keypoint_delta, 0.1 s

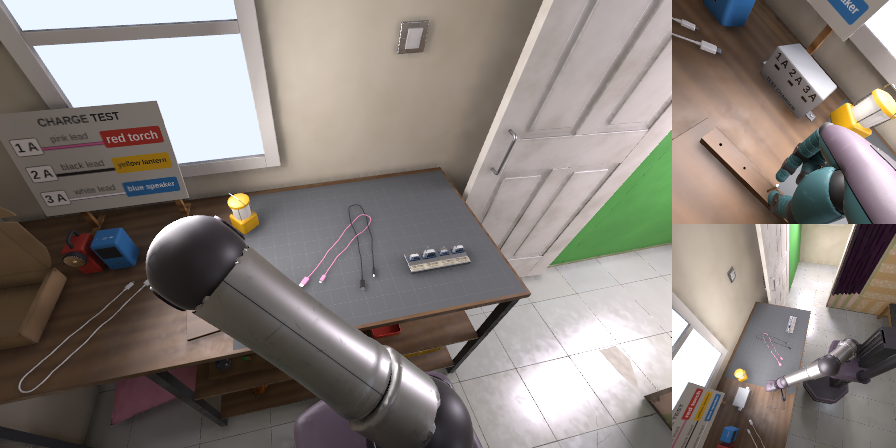R -315 758 460, 0 100 0, -51 0 86, 3, tips 15 34 124, 16 60 126, 7 44 74, -10 41 66, -22 40 59. Base. Camera 808, 0 74 68, 100 0 0

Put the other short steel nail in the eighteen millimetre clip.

R500505501498501503502501495t500500500i500501500m500500500r500500500l500500499 B500500500
